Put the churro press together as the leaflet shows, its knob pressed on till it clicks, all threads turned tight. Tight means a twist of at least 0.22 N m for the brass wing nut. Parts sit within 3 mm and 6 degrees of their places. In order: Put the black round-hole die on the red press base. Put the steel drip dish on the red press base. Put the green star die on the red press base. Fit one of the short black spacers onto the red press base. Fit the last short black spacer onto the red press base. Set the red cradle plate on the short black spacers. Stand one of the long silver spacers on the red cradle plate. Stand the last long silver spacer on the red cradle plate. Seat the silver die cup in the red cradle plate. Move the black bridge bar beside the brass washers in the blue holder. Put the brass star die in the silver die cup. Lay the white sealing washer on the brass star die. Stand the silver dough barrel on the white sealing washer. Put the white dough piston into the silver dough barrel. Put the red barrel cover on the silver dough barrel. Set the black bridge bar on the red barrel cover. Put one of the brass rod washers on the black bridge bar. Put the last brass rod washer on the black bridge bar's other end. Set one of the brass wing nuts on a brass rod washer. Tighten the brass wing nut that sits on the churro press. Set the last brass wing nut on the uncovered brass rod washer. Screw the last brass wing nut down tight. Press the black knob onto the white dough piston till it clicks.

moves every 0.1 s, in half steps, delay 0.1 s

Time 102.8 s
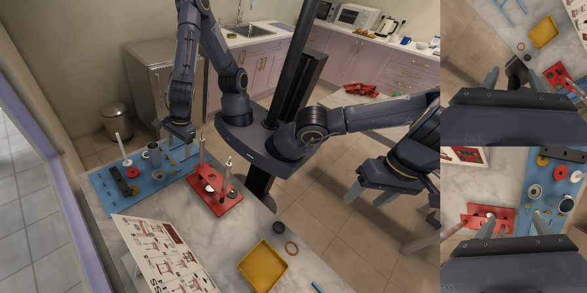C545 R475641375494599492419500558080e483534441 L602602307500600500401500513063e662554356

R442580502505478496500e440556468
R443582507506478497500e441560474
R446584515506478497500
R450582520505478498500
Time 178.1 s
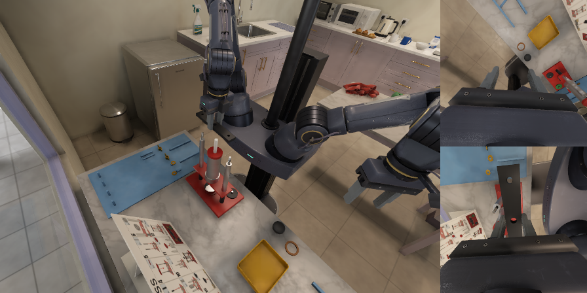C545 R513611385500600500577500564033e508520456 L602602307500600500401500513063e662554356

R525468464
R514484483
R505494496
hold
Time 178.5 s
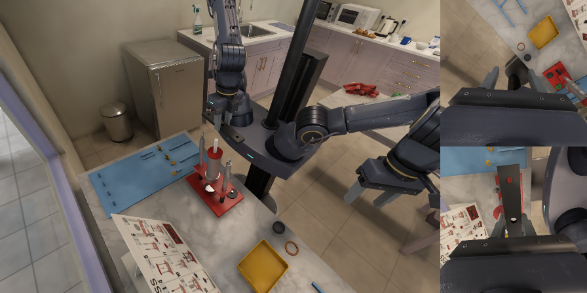C545 R517607379500600500577500564033e508520452 L602602307500600500401500513063e662554356

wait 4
R498500503
hold
hold
hold
R496498495
R492500482
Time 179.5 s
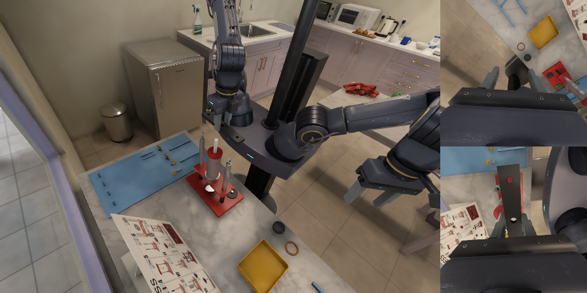C545 R516607379500600500577500564033e508520451 L602602307500600500401500513063e662554356

R486502464
R480504454
R481508460
R488510473
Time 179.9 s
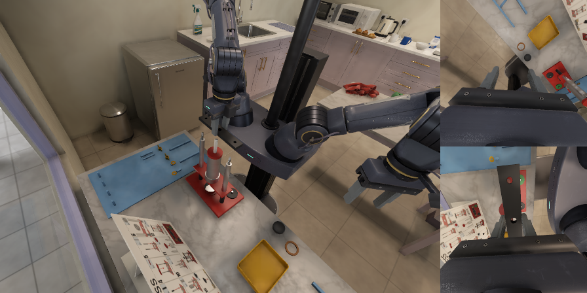C545 R513608371500600500577500564033e507522443 L602602307500600500401500513063e662554356

R495510488
R498512499
R498510503
R500508504
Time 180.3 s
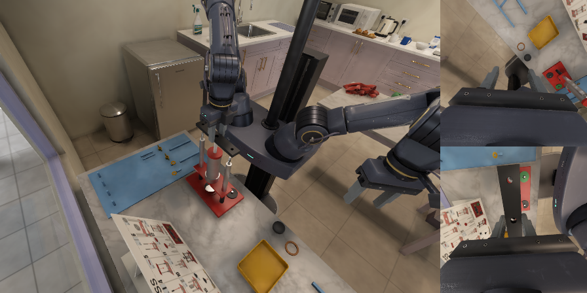C545 R512611368500600500577500564033e507522440 L602602307500600500401500513063e662554356

hold
hold
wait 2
R500506504
R499514506
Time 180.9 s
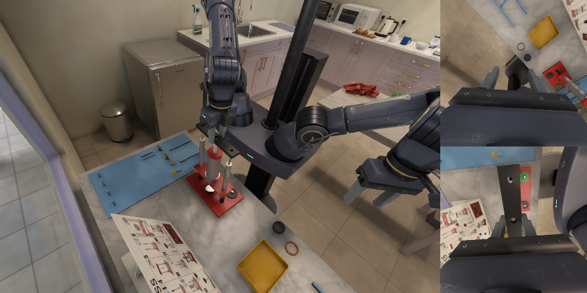C545 R512612368500600500577500564033e507522440 L602602307500600500401500513063e662554356

R499520506
R499520506
R500518504
R501510503
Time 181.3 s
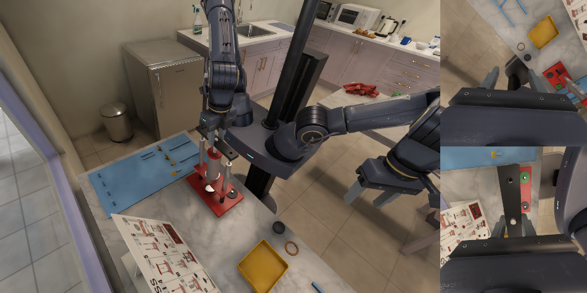C545 R512616369500600500577500564033e506523439 L602602307500600500401500513063e662554356

R501508503
R500506504
hold
hold
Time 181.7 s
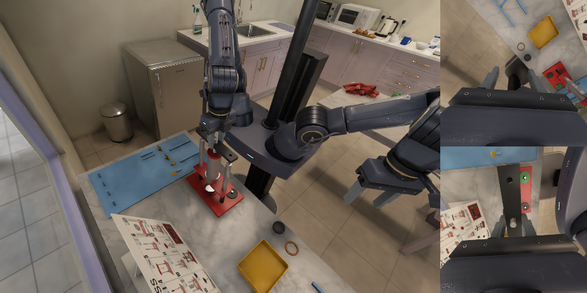C545 R512618369500600500577500564033e506523438 L602602307500600500401500513063e662554356

hold
R499506502
R501514503
R501524503
R501530503
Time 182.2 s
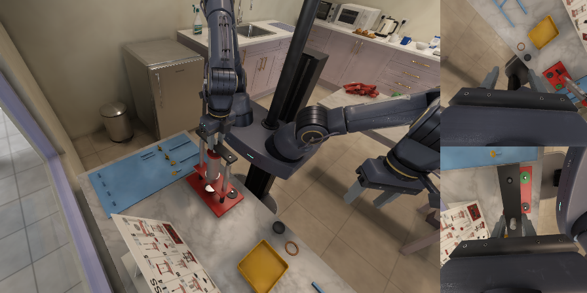C545 R512620369500600500577500564033e506523437 L602602307500600500401500513063e662554356

R499526502e490508485
R498516503500500500513
hold
hold
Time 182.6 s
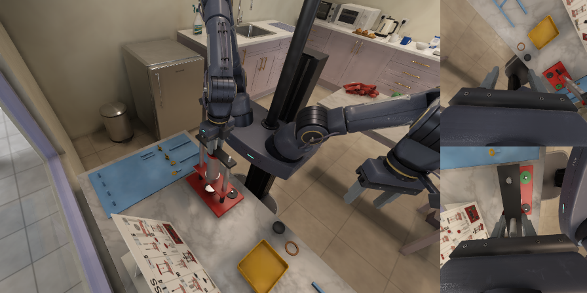C545 R512626369500600500577500564033e505524434 L602602307500600500401500513063e662554356

R501498503
hold
hold
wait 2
R501486503
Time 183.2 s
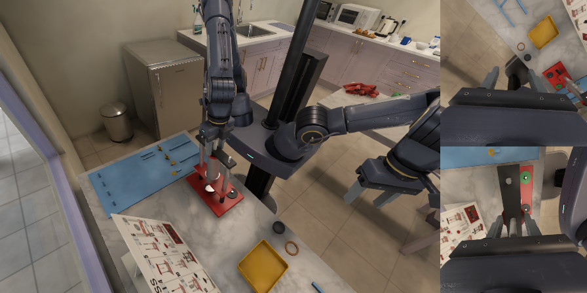C545 R512625368500600500577500564046e505524434 L602602307500600500401500513063e662554356

R498472503500500500494
R485452510500492500500
R472440517500484500500
R459432523500476500500
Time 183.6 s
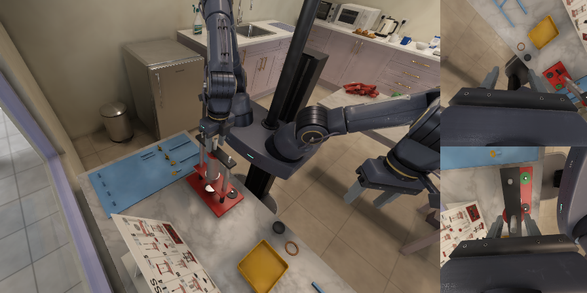C545 R510618369500600500574500567040e504523440 L602602307500600500401500513063e662554356

R452436528500470500500
R443462532500466500500
R440498533500464500500
R438530532500462500500
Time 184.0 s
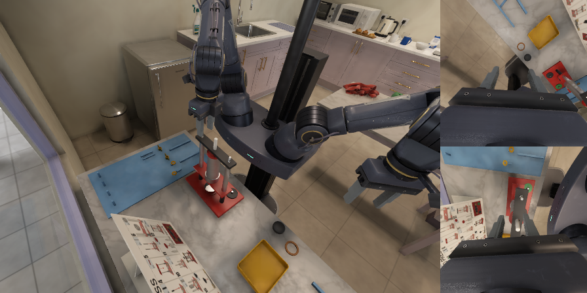C545 R499608375500600500557500582040e502522449 L602602307500600500401500513063e662554356

R438552532500462500500
R438568532500462500500
R440578533500464500500
R441586531500464500500
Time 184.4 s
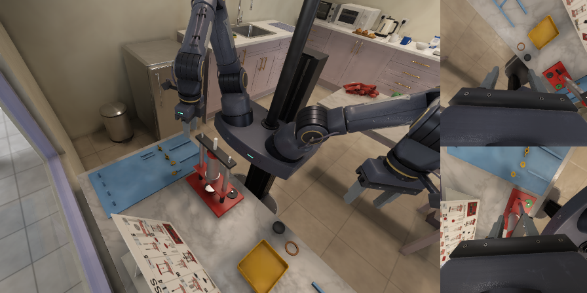C545 R486620381501600500532500595040e496525449 L602602307500600500401500513063e662554356

R443588532499464502500
R446588531499466502500
R447588530500466500500
R448588528500466500500
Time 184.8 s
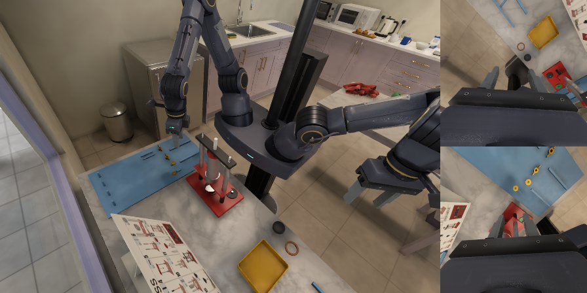C545 R474639388500600500507500600040e487530444 L602602307500600500401500513063e662554356

R449592526499464502500
R457592524499464502500e442550477
R469592519499464502500
R481592513500462500500
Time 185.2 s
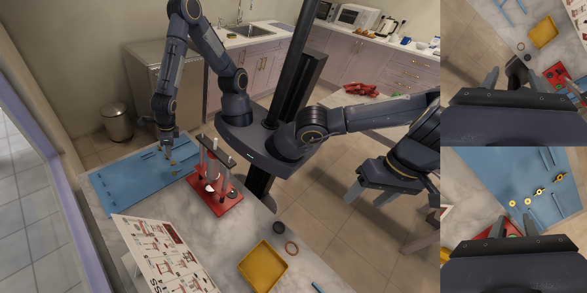C545 R464659393500600500480500598040e475541439 L602602307500600500401500513063e662554356

R495588504500462500500
R513580493499466502500
R529572489499470502500
R532550488500478500500
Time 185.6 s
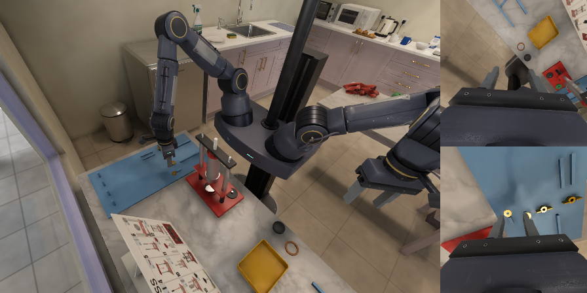C545 R464678392500600500455500589040e469552428 L602602307500600500401500513063e662554356

R523526492500486500500
R512510495
hold
hold
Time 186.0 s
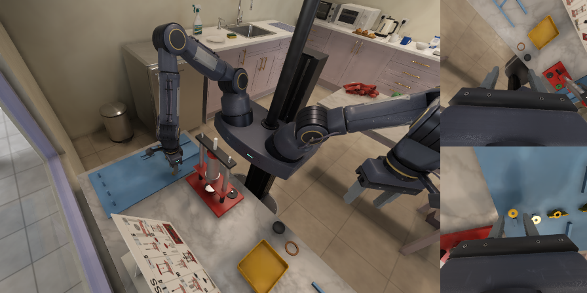C545 R468684390500600500447500585040e469554424 L602602307500600500401500513063e662554356

hold
R501508503
R501516503
R501524503
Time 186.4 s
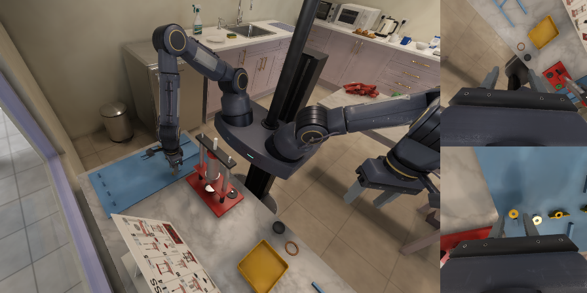C545 R468685390500600500447500585040e469556423 L602602307500600500401500513063e662554356

R499528502
R499524502
R499514502
R501506503
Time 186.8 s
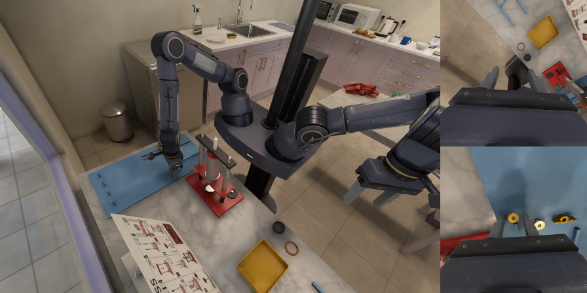C545 R468690390500600500447500585040e468559420 L602602307500600500401500513063e662554356

R501502503500500500479
hold
hold
hold
hold
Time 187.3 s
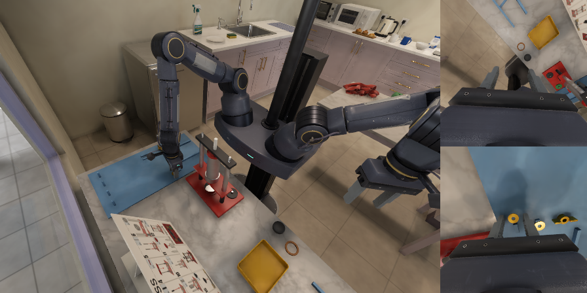C545 R468690390500600500447500585030e468559420 L602602307500600500401500513063e662554356

hold
R501500503
R501490503
R502472501
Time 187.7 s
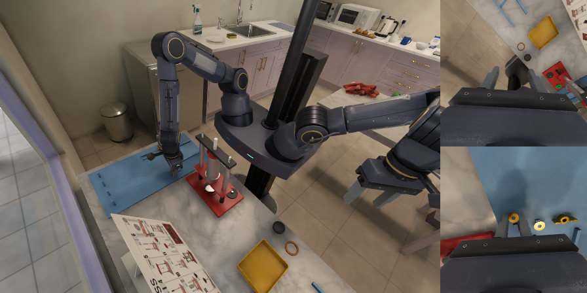C545 R468690390500600500447500585022e468558420 L602602307500600500401500513063e662554356

R508442498
R514416492e517444547
R520400488
R524394486
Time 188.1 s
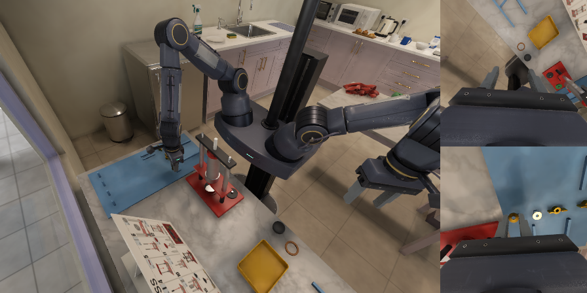C545 R471674388500600500447500585022e472548429 L602602307500600500401500513063e662554356

R527394485
R529392482
R531394478
R534398473
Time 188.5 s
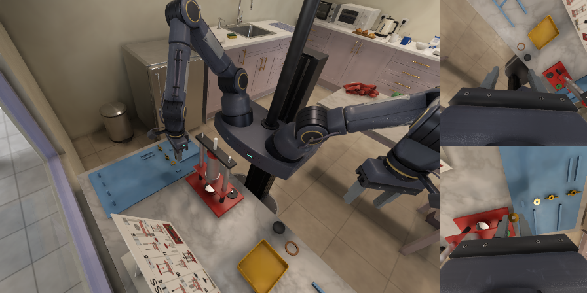C545 R477651384500600500447500585022e481536439 L602602307500600500401500513063e662554356

R538406466
R544410458
R549418450
R554426441e519494483
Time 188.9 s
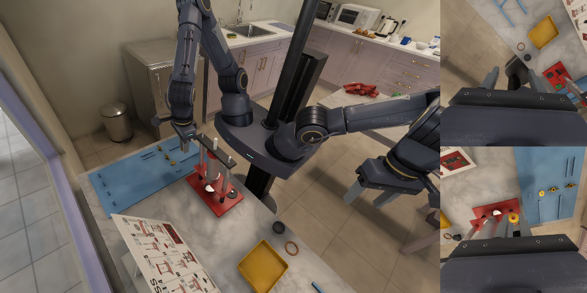C545 R486631375500600500447500585022e489530441 L602602307500600500401500513063e662554356

R561436433
R564448431
R574454434
R583458443
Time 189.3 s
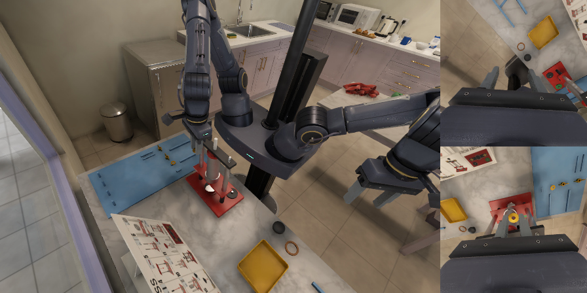C545 R500619360500600501447500585022e493531432 L602602307500600500401500513063e662554356

R587468464
R583480483
R566488496
R541494505
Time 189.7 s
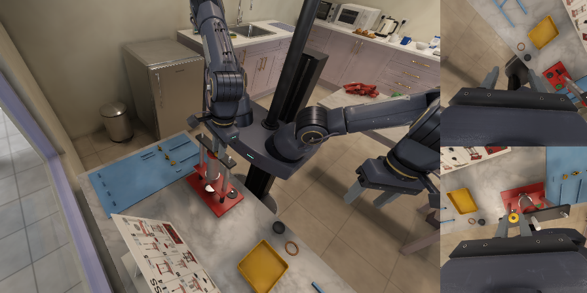C545 R517614354500600501447500585022e500530426 L602602307500600500401500513063e662554356

R519498506
hold
hold
R508502502
R518504501
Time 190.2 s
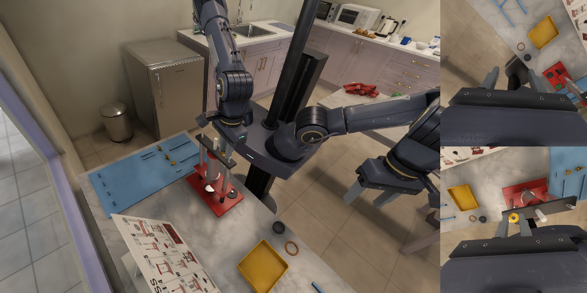C545 R519614354500600500447500585022e501530426 L602602307500600500401500513063e662554356

R522510501
R520514502
R511514504
R503510502
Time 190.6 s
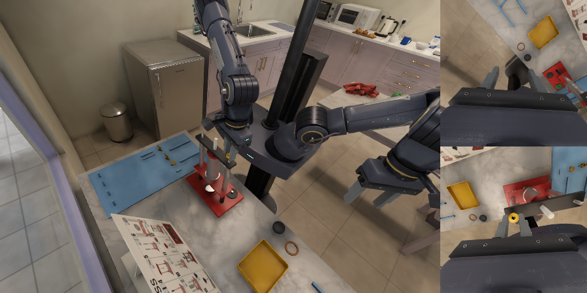C545 R524617354500600501447500585022e502530424 L602602307500600500401500513063e662554356

R501508503
R499506502
hold
hold
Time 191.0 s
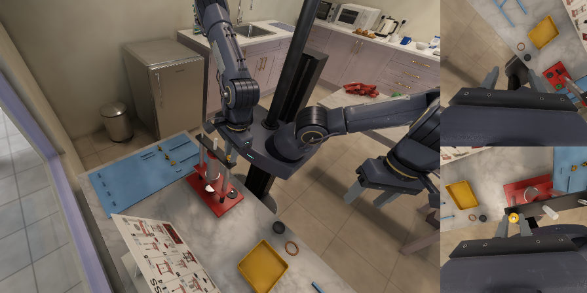C545 R524619354500600500447500585022e502530423 L602602307500600500401500513063e662554356

R498500503
hold
R499502502
R499508502
R501518503
R501520503
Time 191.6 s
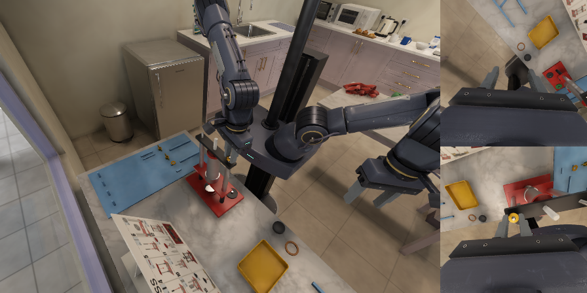C545 R524620354500600500447500585022e502531423 L602602307500600500401500513063e662554356

R501516503497500501514
R498508503
R500502504500500500500
hold
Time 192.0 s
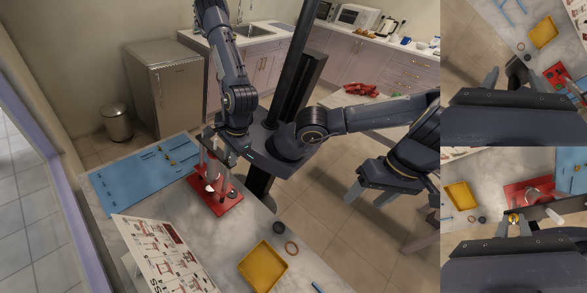C545 R524623354500600499447500585022e502531422 L602602307500600500401500513063e662554356

hold
hold
R497500505
R497492505
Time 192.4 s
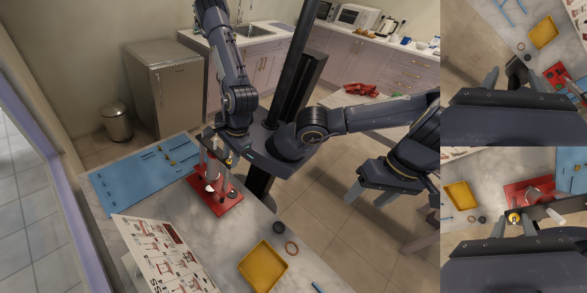C545 R524623354500600500447500585036e502531422 L602602307500600500401500513063e662554356

R501482507500500500504
R513478514
R522482526e501488519
R527486545500502500500
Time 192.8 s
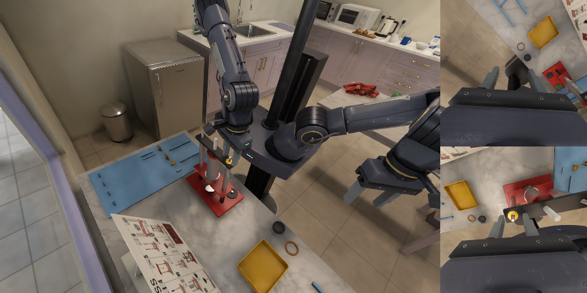C545 R525620356500600500447500585040e502529425 L602602307500600500401500513063e662554356

R526488560
R506498575500504500500
R478508584500504500500
R451516587500504500500
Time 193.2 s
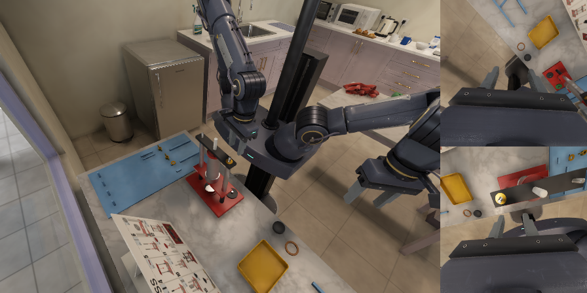C545 R528619369500600500449500586040e502525437 L602602307500600500401500513063e662554356

R437522586500504500500
R433524582500504500500
R435524578500504500500
R432528579500504500500
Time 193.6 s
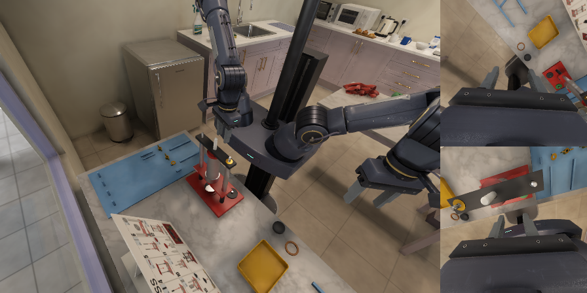C545 R515623386500600499452501587040e500522453 L602602307500600500401500513063e662554356

R430532575502504501500
R429540568502504501500
R428550558500504500500
R430562543500504500500
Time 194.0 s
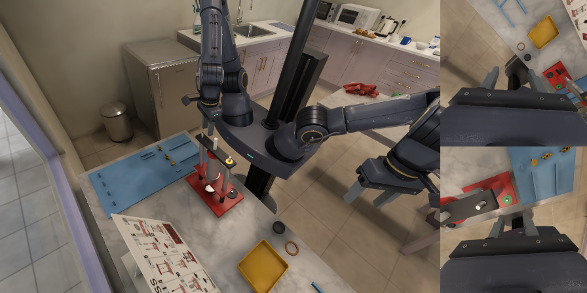C545 R501631401500600500454500589040e499523462 L602602307500600500401500513063e662554356

R430574530500506500500
R437582515
R440586505502504501500
R442586497501504503500e436544434
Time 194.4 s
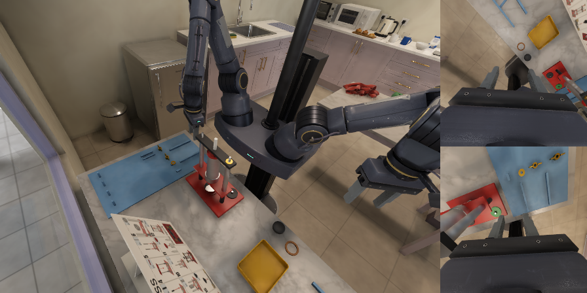C545 R486648407501600500457501590040e489528452 L602602307500600500401500513063e662554356

R443588495499504502500e437552437
R445588496497504501500
R443588495499504502500
R449580497499504502500
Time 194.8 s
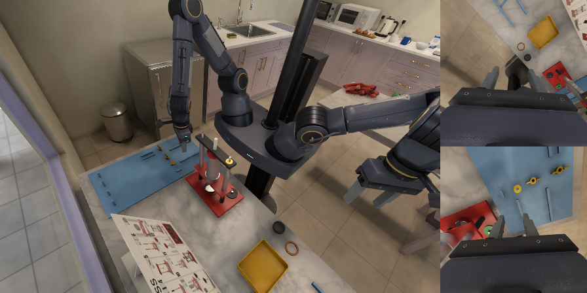C545 R474667406501600500460500592040e476540439 L602602307500600500401500513063e662554356

R453572499500504500500
R466552499
R479532500499502502500
R491512500
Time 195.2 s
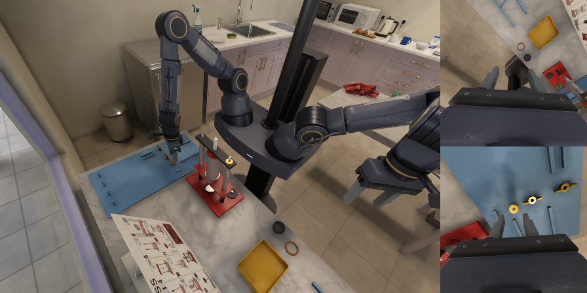C545 R465681405501600500462500592040e469549433 L602602307500600500401500513063e662554356

R497502501
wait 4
R502498501
hold
R502498501
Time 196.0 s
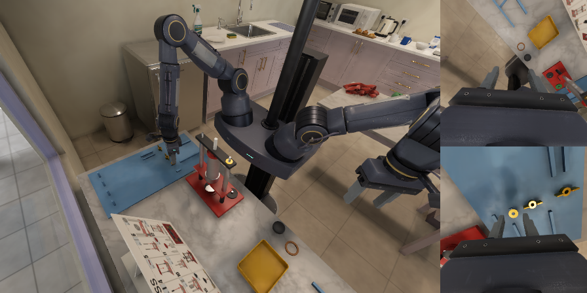C545 R465682405500600500462500593040e469550432 L602602307500600500401500513063e662554356

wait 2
R501508503
R501516503
R502524501
R501528503
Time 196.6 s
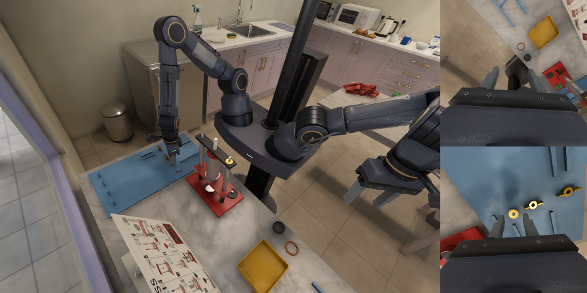C545 R465684405500600500462500593040e468552430 L602602307500600500401500513063e662554356

R499522502
R499512502
R501506503
hold
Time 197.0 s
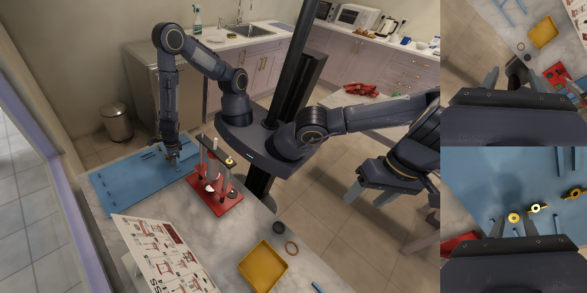C545 R465688405500600500462500593040e467555427 L602602307500600500401500513063e662554356

hold
R501498503500500500479
hold
hold
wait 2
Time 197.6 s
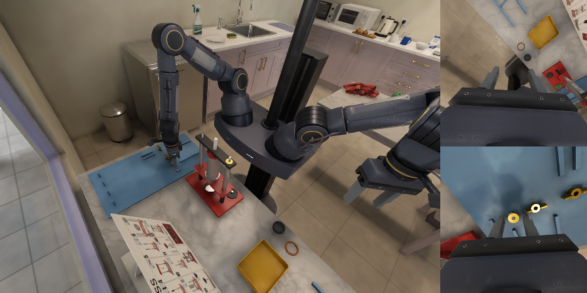C545 R465688405500600500462500593027e468554427 L602602307500600500401500513063e662554356

hold
hold
R500488500
R502474501
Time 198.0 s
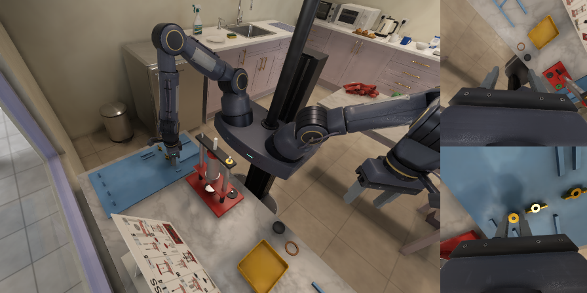C545 R465687405500600500462500593022e468554428 L602602307500600500401500513063e662554356

R505452498
R512432495
R519416490
R524406486e533442560
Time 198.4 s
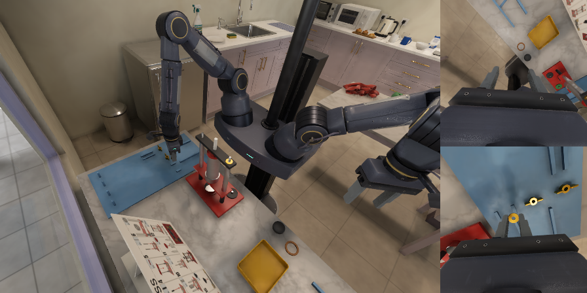C545 R467674404500600500462500593022e473544436 L602602307500600500401500513063e662554356

R527402485
R526402487
R526404487
R527406485
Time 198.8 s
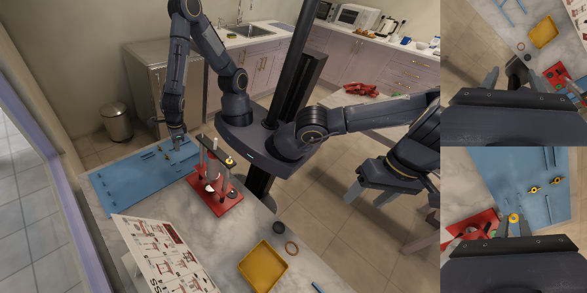C545 R473653400500600500462500593022e482533448 L602602307500600500401500513063e662554356

R528404483
R529406484
R532406484
R537408479
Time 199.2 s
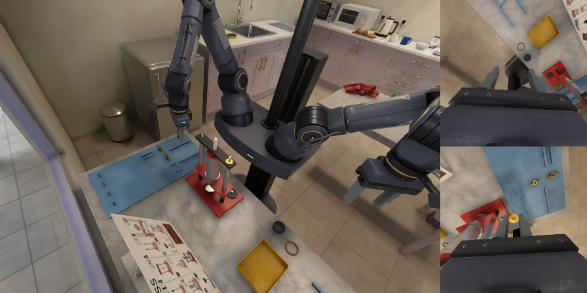C545 R479633396500600500462500593022e492526457 L602602307500600500401500513063e662554356

R543416476
R549422470
R555440467
R555460467
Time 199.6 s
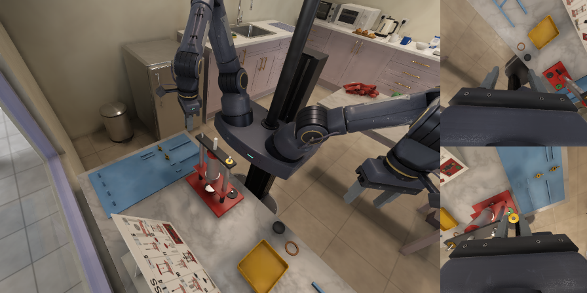C545 R489616390500600500462500593022e498523460 L602602307500600500401500513063e662554356

R544480474
R529492484
R513498493
hold
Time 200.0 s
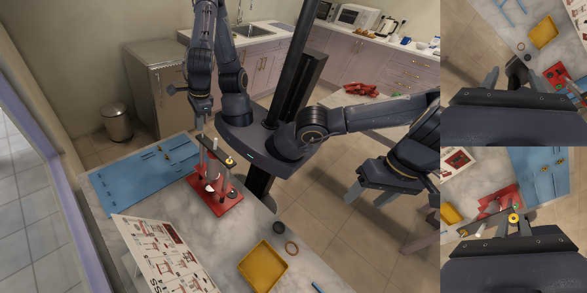C545 R496614385500600500462500593022e498523457 L602602307500600500401500513063e662554356

hold
hold
hold
R500500504
hold
R498500503
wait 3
